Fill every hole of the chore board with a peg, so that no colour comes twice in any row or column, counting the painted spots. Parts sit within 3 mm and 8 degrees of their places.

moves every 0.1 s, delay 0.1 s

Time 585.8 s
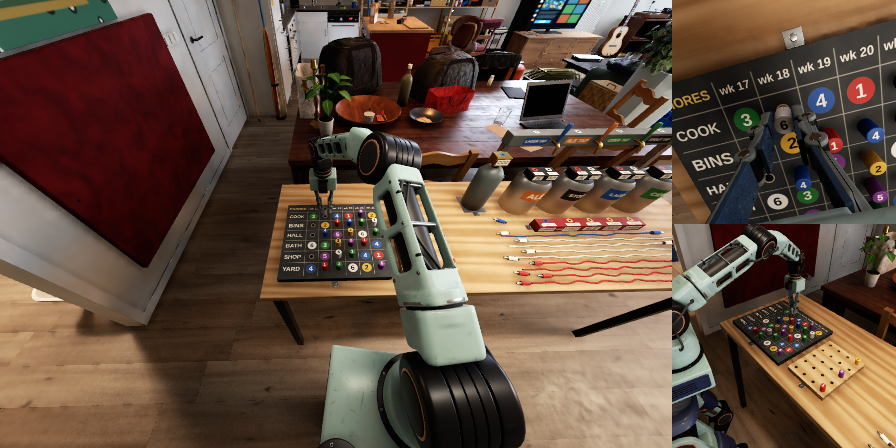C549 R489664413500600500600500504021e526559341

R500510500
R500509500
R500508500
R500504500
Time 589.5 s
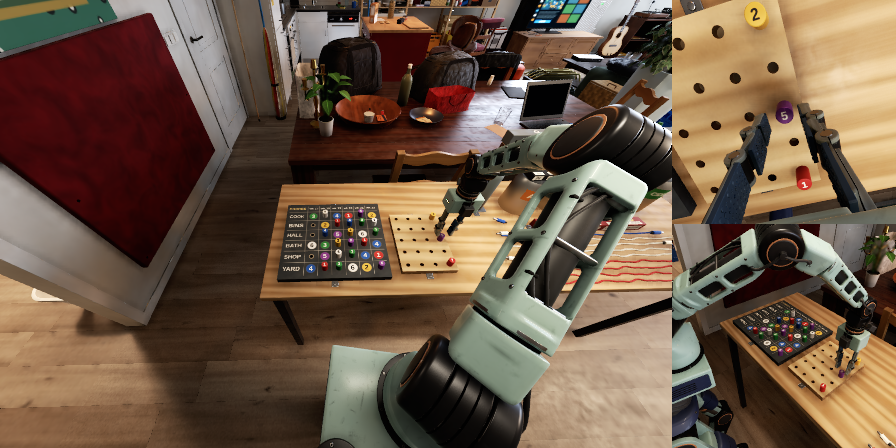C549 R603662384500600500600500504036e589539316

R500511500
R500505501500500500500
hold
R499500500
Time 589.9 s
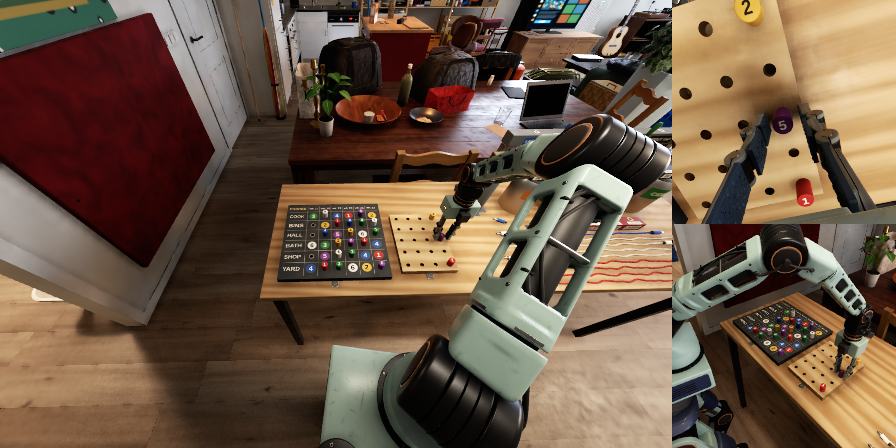C549 R603668384500600500600500503036e590542318

hold
R500500500500500500476
R500500500
hold
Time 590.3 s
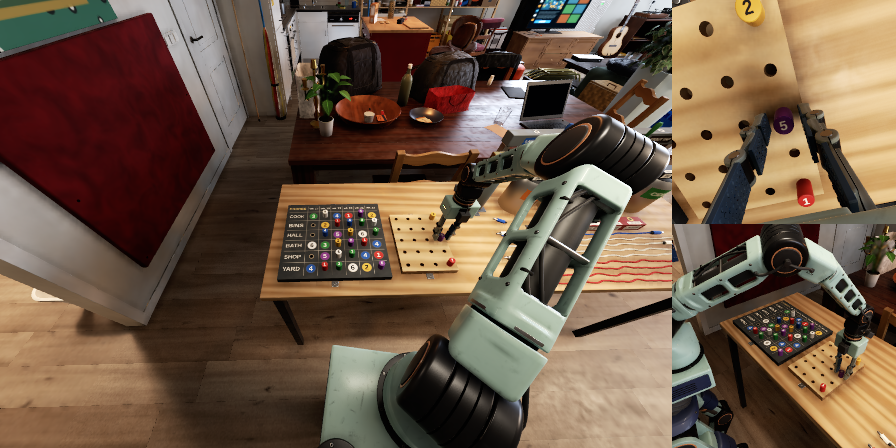C549 R603668384500600500600500503032e589542318

hold
hold
hold
R500499500
R500496500
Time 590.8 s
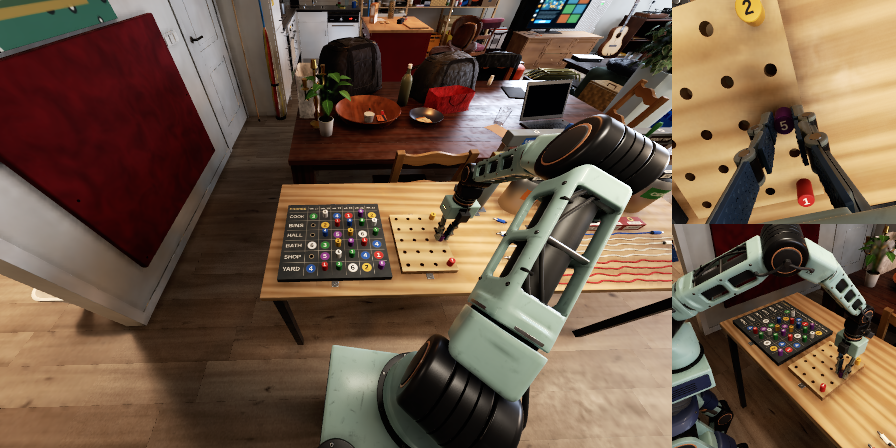C549 R603668384500600500600500503021e589542318

R500490500
R498481500
R494474501
R481472503e490483494
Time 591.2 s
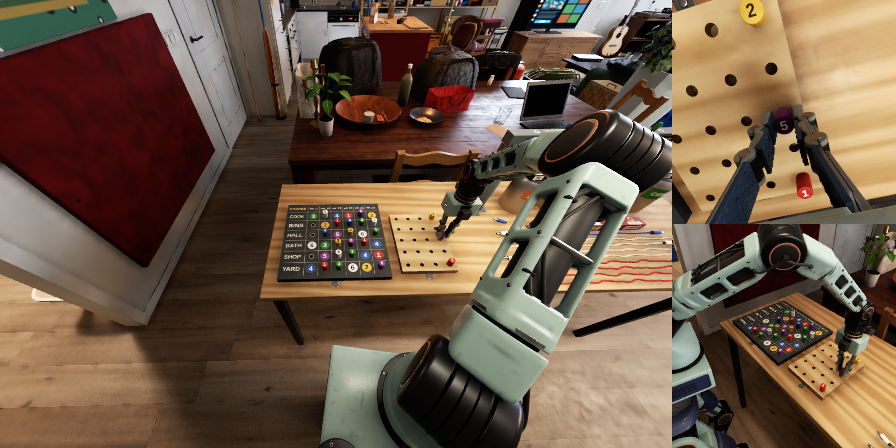C549 R603663384500600500600500504021e589539317

R466476505e485483497
R455486506
R449494508
R447499508
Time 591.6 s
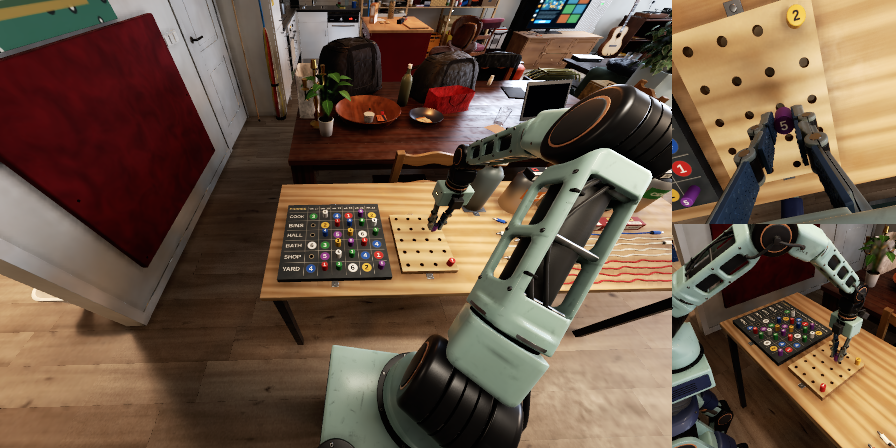C549 R587653386500600500600500504021e579531317

R446500508
R448500508
R446500508
R446500508
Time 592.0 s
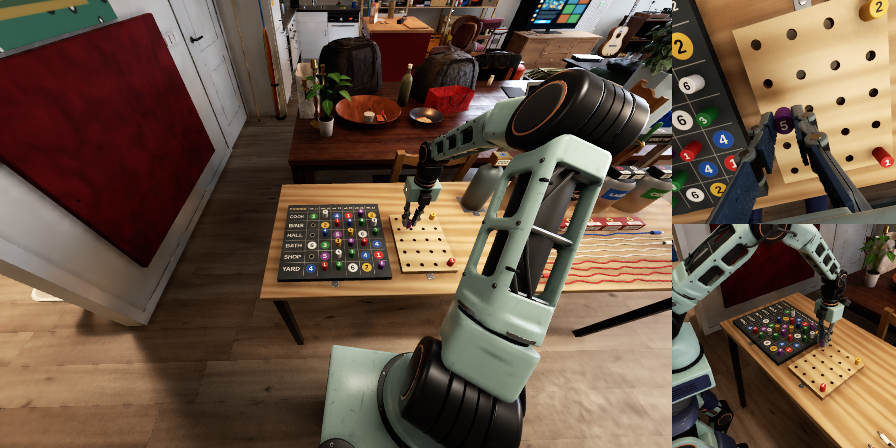C549 R563653389500600500600500503021e568530321

R447500508
R447500508e478503510
R448500507e478504510
R448500507e475505510
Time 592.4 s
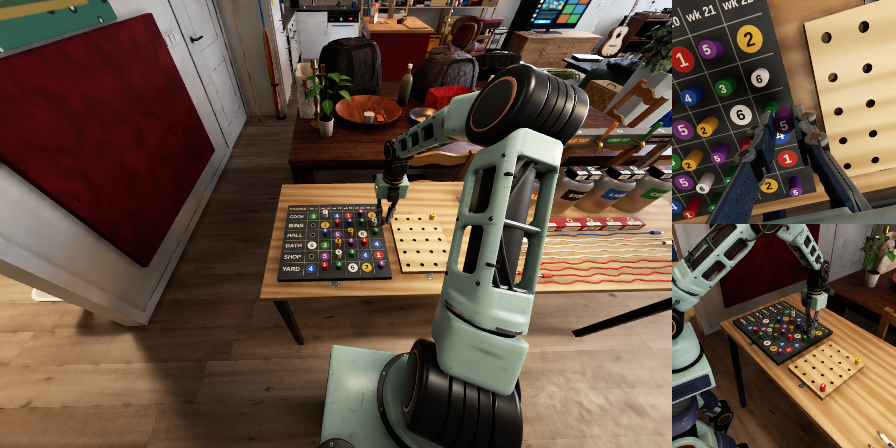C549 R540653392500600500600500504021e557531326

R447500508e473506510
R447500508e473508510
R448500508e473509509
R448500507e472511509
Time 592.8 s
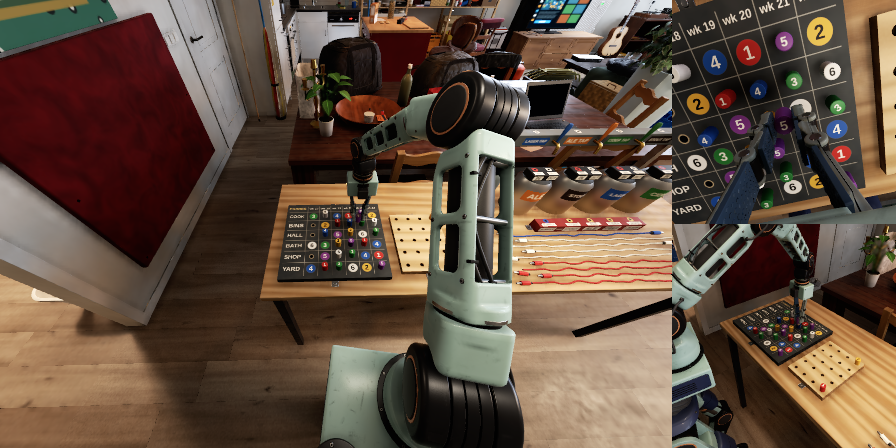C549 R516653395500600499600500503021e544534330

R447501507e471512509
R448501508501500500500e471514508
R449502508
R455507506
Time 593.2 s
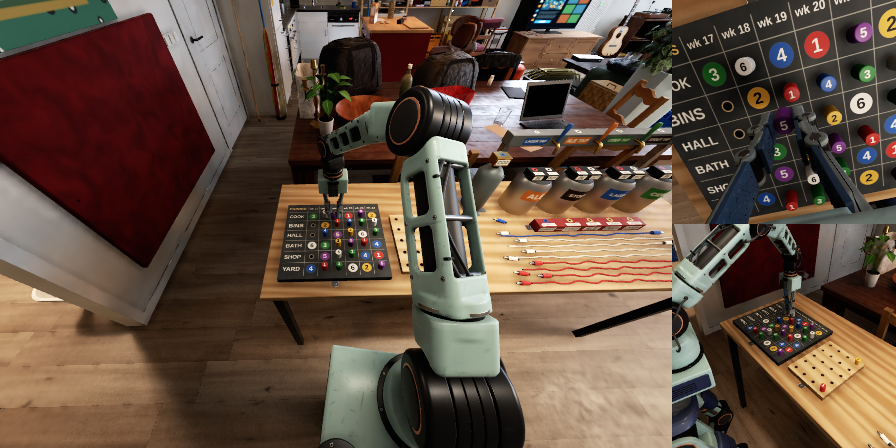C549 R493653398500600500600500503021e531541334

R462512505
R473517504
R485519502
R494515501
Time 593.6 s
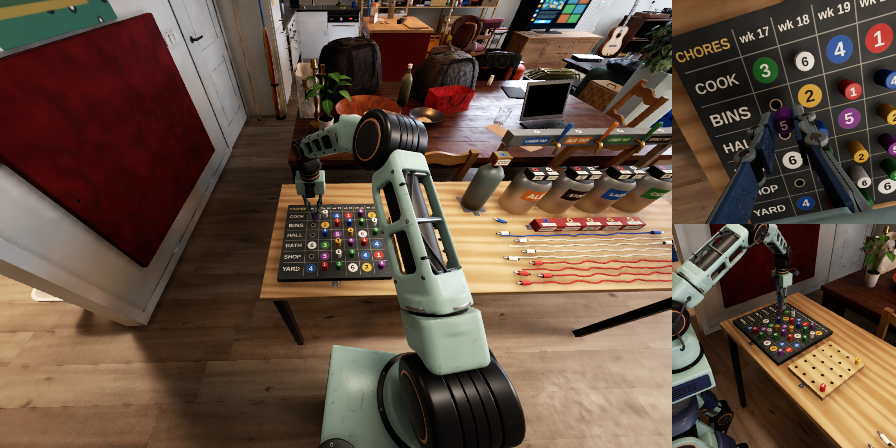C549 R479658399500600499600500503021e523547336

R498509501
R500505500
hold
hold
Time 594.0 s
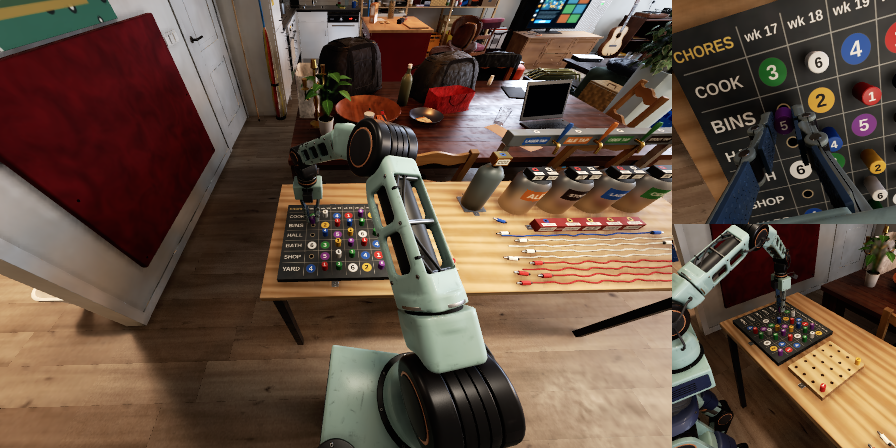C549 R477663400500600500600500503021e522551337

R500499500
R500500500
R500502500
R500505500
R499508500
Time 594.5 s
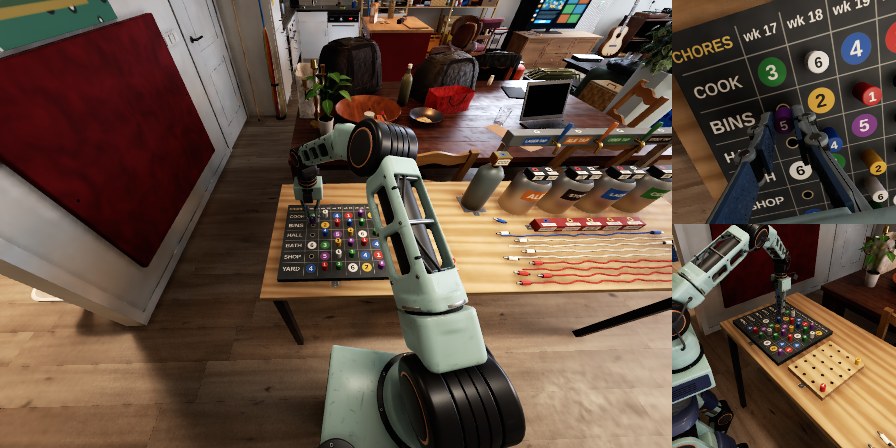C549 R477664400500600500600500503021e521551337

R500510500
R500509500
R500507500
R500504500
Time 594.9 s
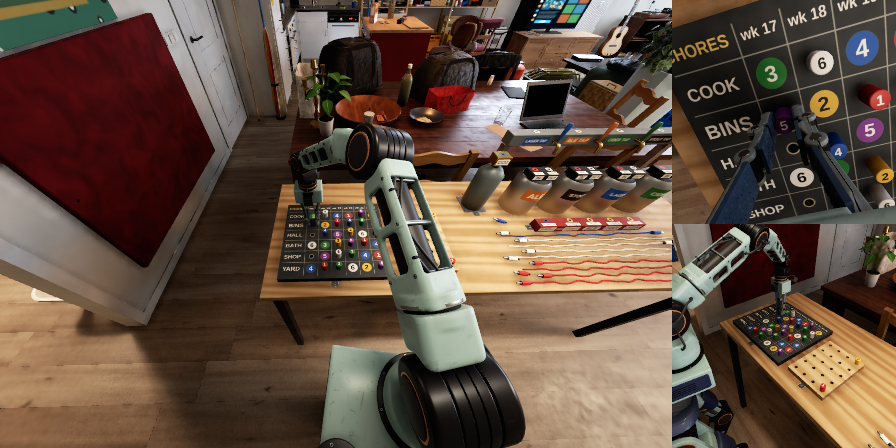C549 R477667399500600500600500503021e521553338

hold
hold
R500500500500500500515
hold
R500499500
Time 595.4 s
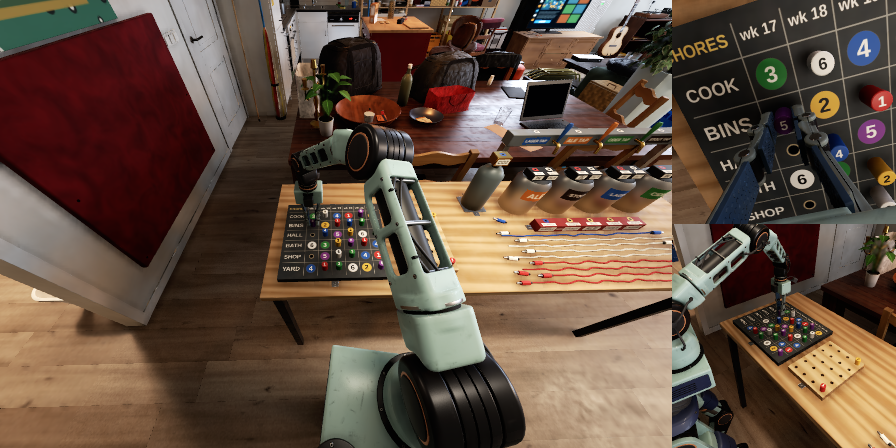C549 R477668399500600500600500503023e521553338

R500498500
R500494500
R500490500
R502481501
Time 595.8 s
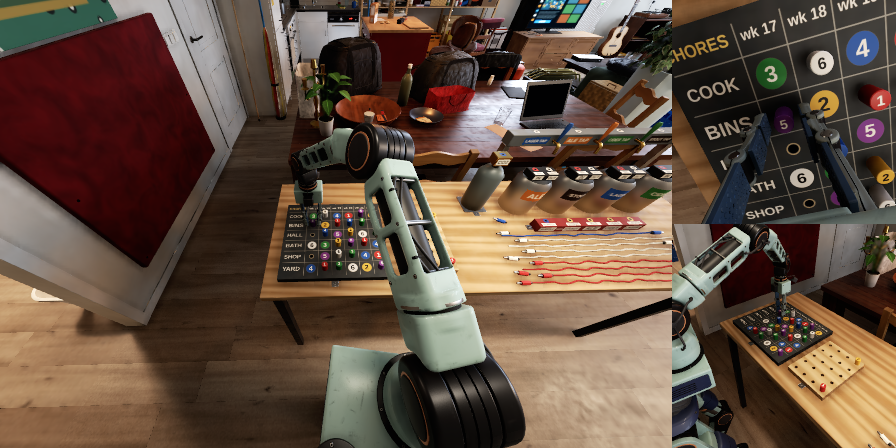C549 R477666399500600500600500503036e521552337

R508474501
R524475502
R540481503
R550490504e532486497
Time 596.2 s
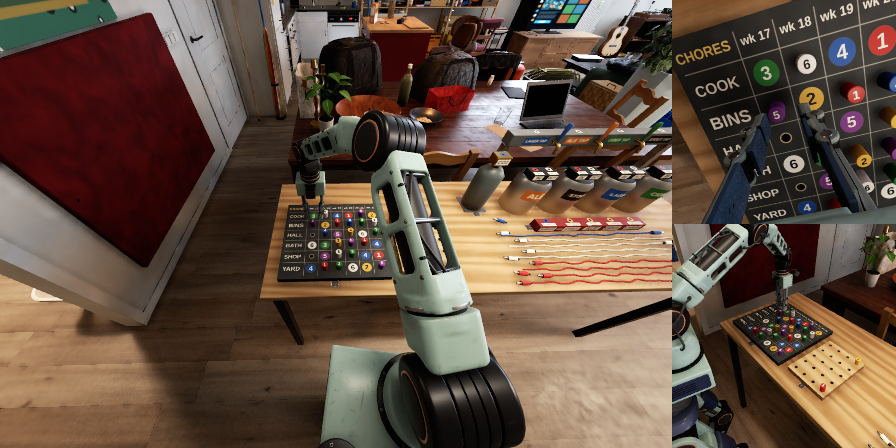C549 R482657400500600500600500503036e525546336

R553496504e533491499
R554499504e531493498
R554500504e529496498
R554501504e529497497
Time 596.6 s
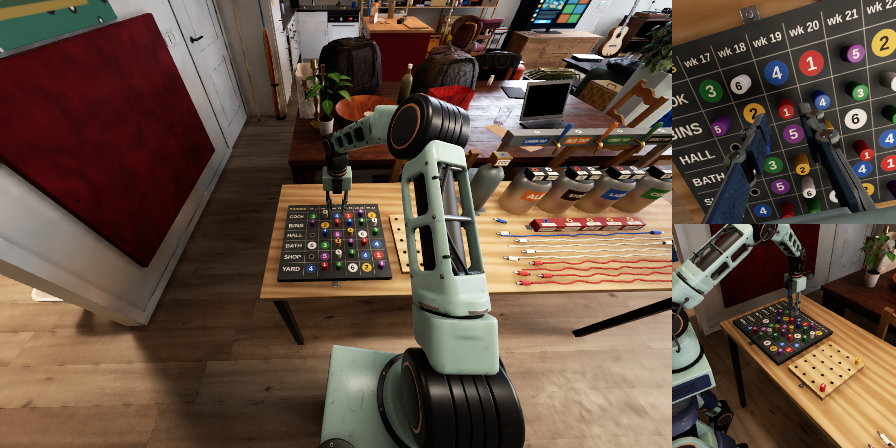C549 R508654402500600500600500504036e542540334

R554500504
R555500504
R554500504
R555500504
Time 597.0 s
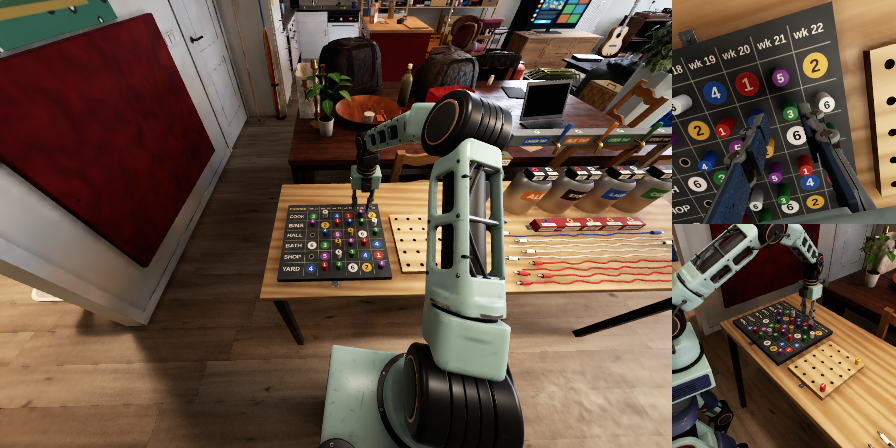C549 R531654405499600500600500504036e554540332

R554500504
R554500504
R553500504
R554500505
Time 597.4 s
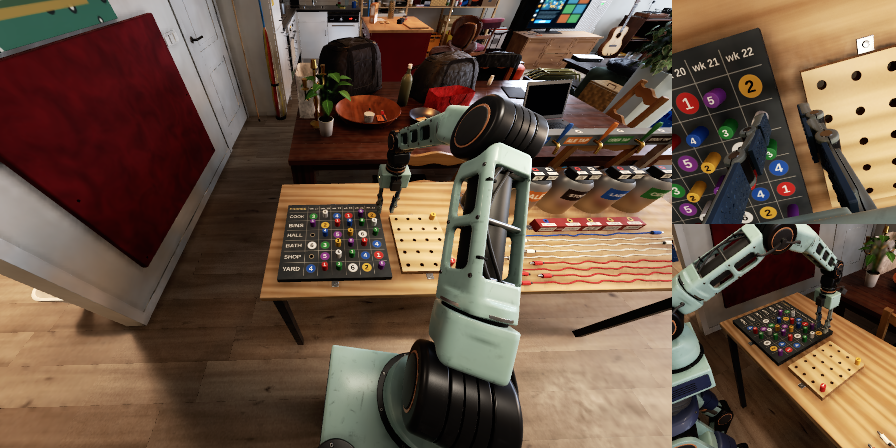C549 R555654407500600500600500504036e566542331

R553501504e526513498
R554501504
R555501504
R553501504
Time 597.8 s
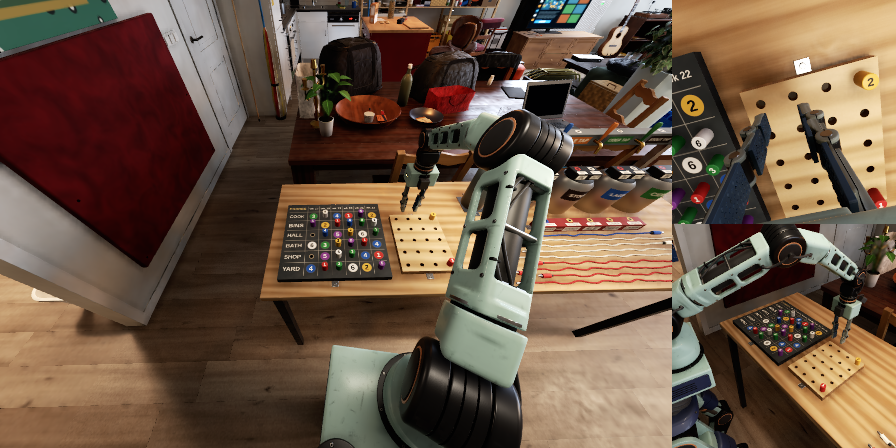C549 R576655409500600500600500504036e574546330

R551505504
R543513503499500499500
R530521502
R516524502
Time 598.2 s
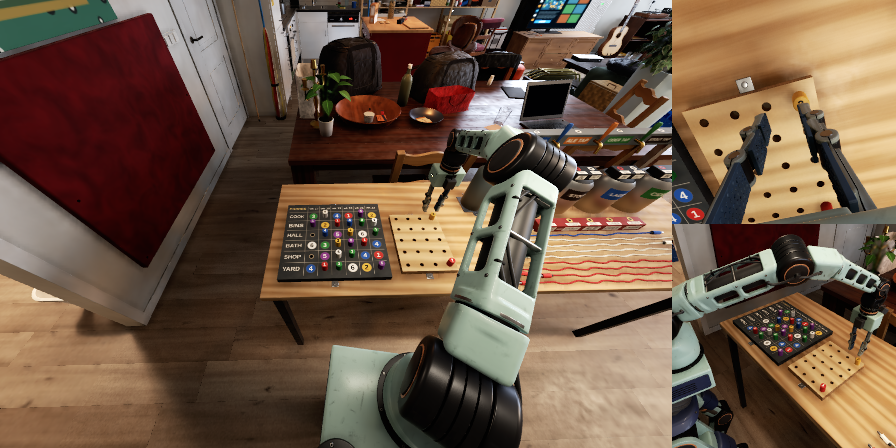C549 R599658411500600499600500503036e583559332

R505523501
R500516500
R499511500
hold
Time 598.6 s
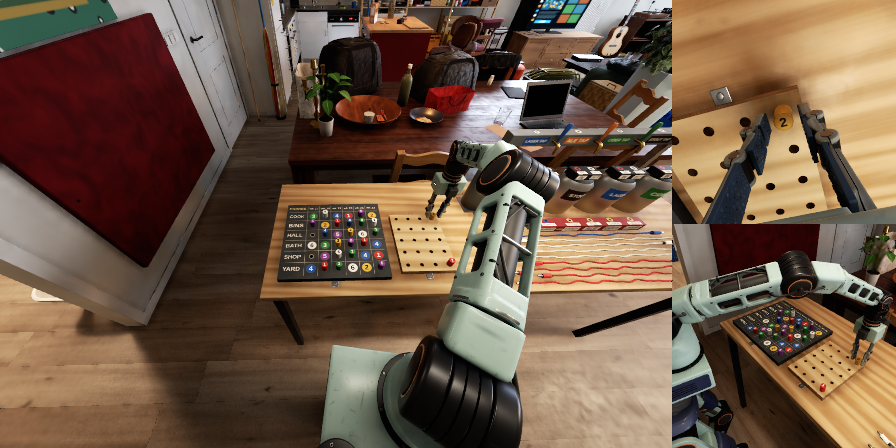C549 R602667411500600499600500504036e583564333

hold
hold
R500500500
R500500500500500500476
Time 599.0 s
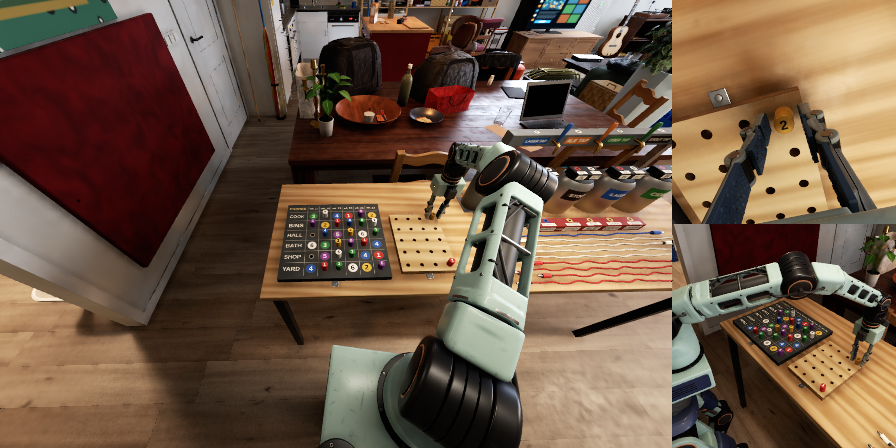C549 R602668412500600500600500503036e583564333

hold
hold
hold
hold
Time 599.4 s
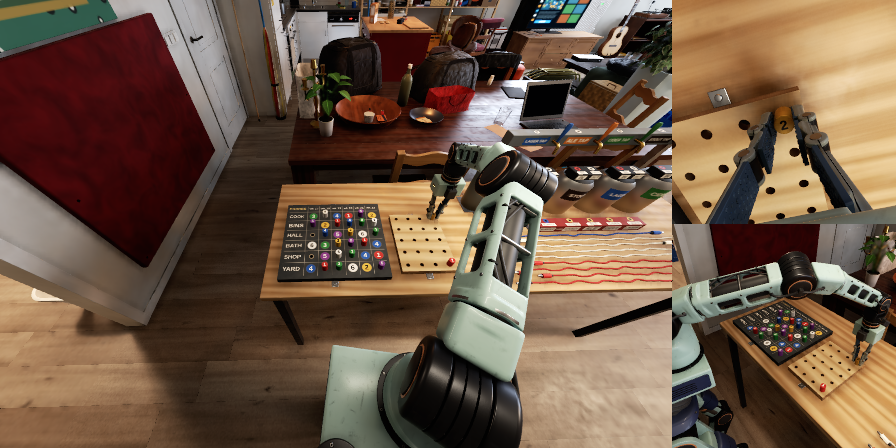C549 R602668412500600500600500504021e583564333

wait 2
R500496500
R500489500
R498479499
R493473497
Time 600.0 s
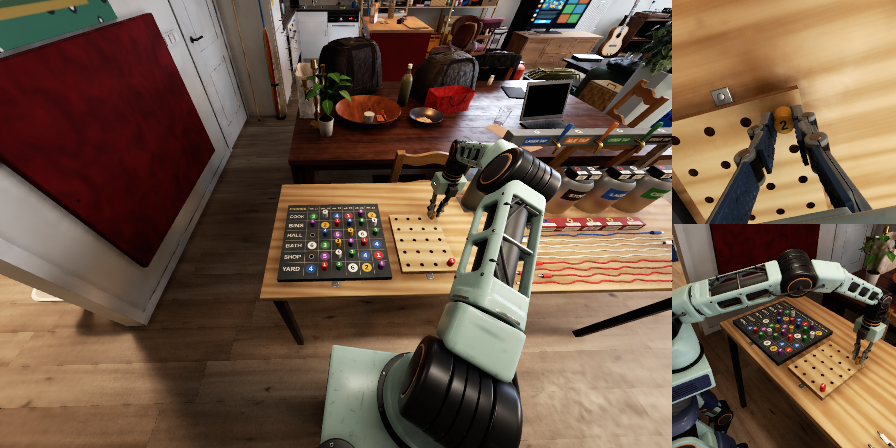C549 R602664412500600500600500503021e583563333

R479473492
R464478487
R455487483e489466488
R450494481500500501500e487469489
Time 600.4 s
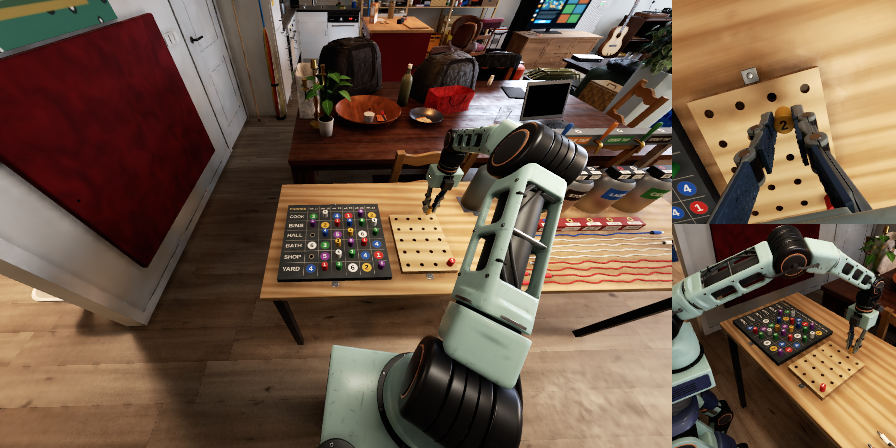C549 R588653406501600500600499504021e579546328

R448499480e483473491
R448499480e481477494
R448500481
R449500481
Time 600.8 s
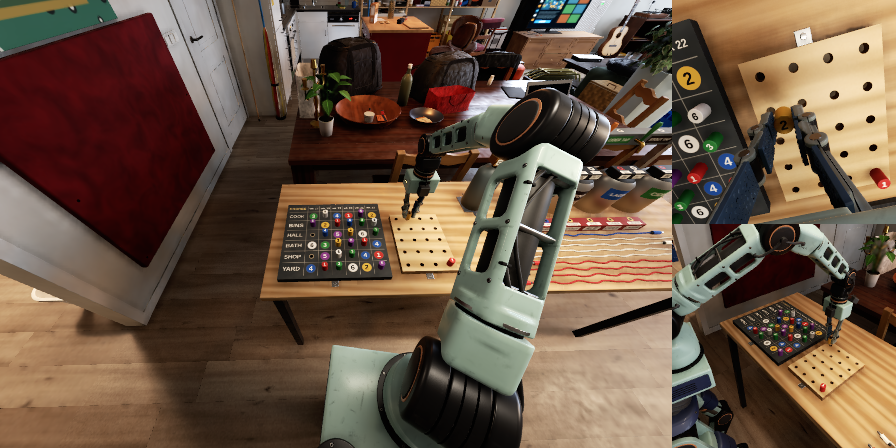C549 R568653398500600501600500504021e573537325

R449500481
R449499481
R448500480
R448500480
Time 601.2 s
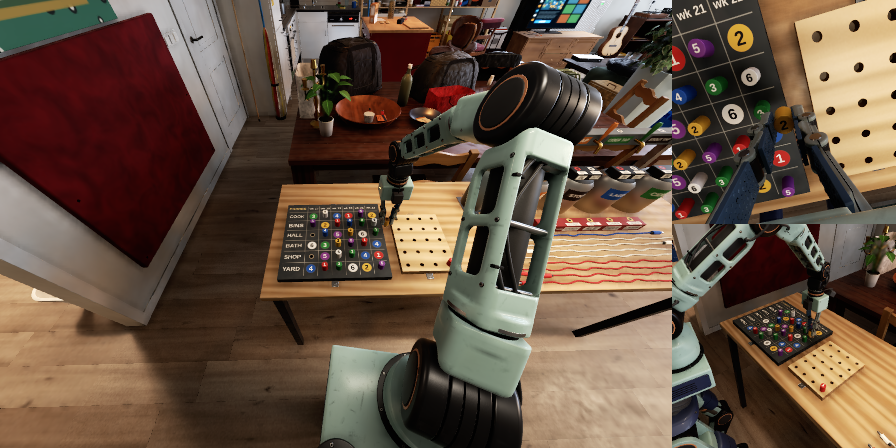C549 R542653388500600500600500503021e559528322

R449500481
R448499481
R447500480e477494498
R448500480
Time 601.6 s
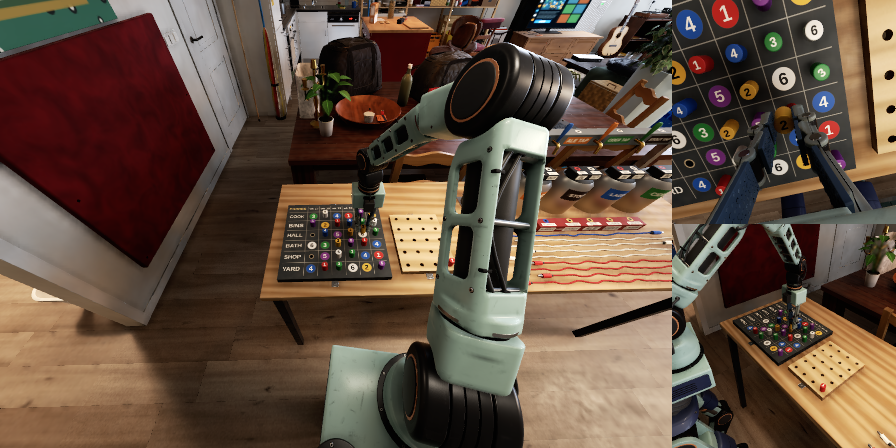C549 R520653378500600500600500504021e548524321

R449500481
R448500481
R449500480
R450501481
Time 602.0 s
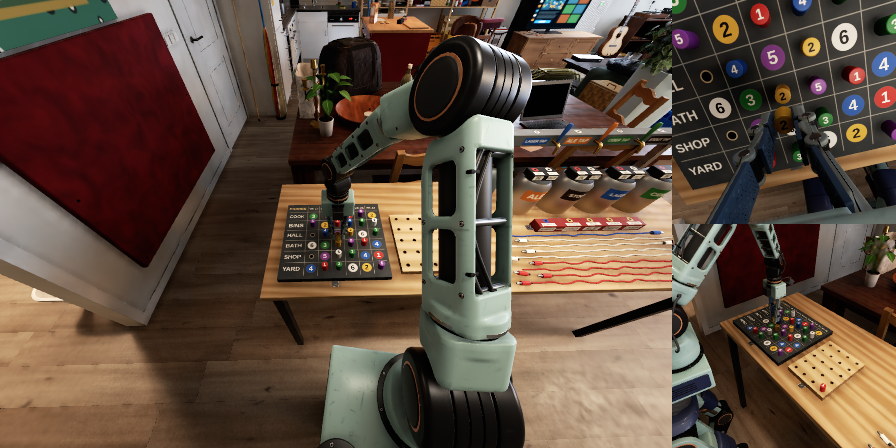C549 R497653369500600500600500504021e535523320

R455506483
R461512485
R473518490
R484520494
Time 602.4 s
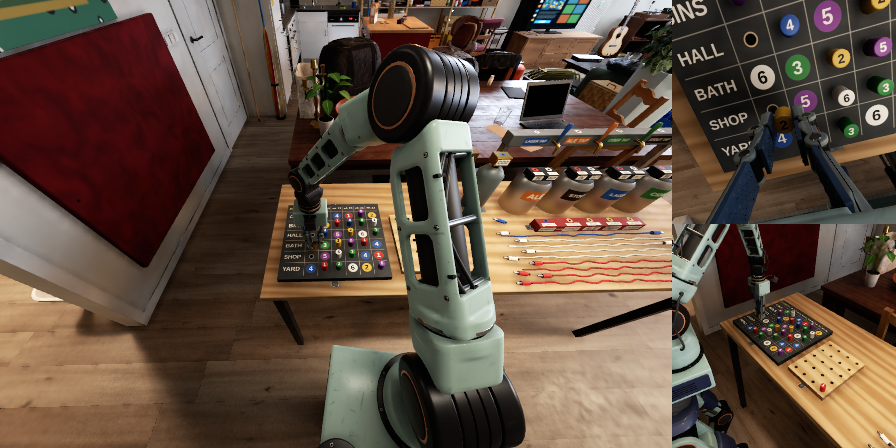C549 R482657363500600500600500504021e527524320

R493517497
R498511499
R500505500
hold
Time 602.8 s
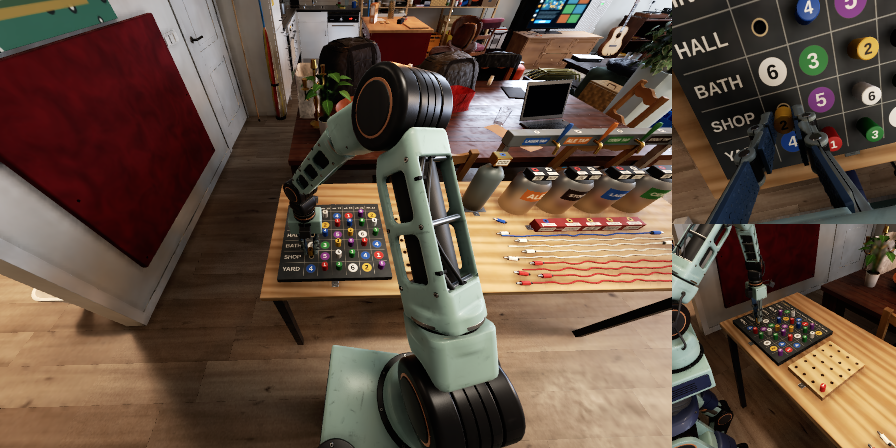C549 R479663362500600500600500503021e522528323

hold
hold
R500502500
R500505500
R499508500e500505504
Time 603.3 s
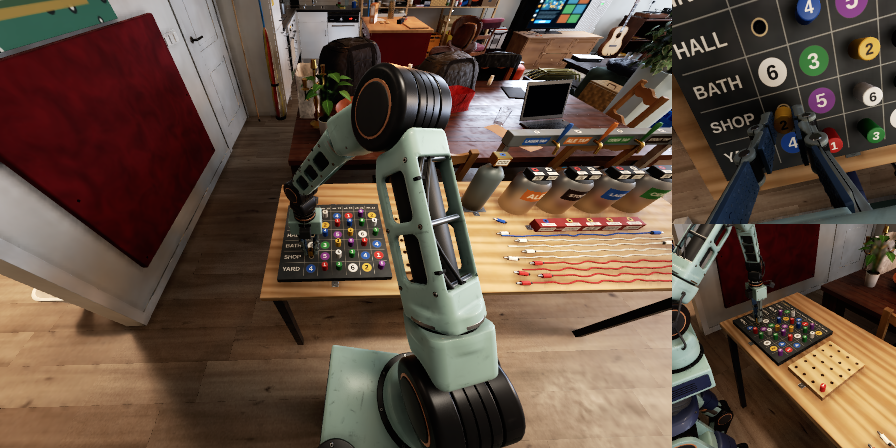C549 R479664362500600500600500504021e522529323

R500510500e499506505
R500510500e498505504
R500507500e498504503
Re499502501
